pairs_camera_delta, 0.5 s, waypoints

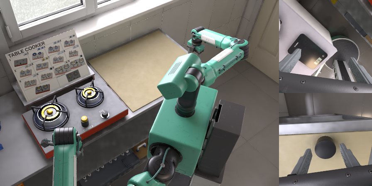R 374 -249 2075, -3 67 74, 69 55 -47, 64. L -267 294 1205, -3 66 75, 36 -69 63, 110. Base. Camera 1428, 3 -66 -75

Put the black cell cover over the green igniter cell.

R: position x=-1 y=+10 z=+11 rotation rx=+0.1 ry=+0.0 rz=+0.0 | L: position x=+0 y=+0 z=+0 rotation rx=+0.1 ry=+0.0 rz=+0.0 | base forward=+0 left=+0 turn_left=+0.0
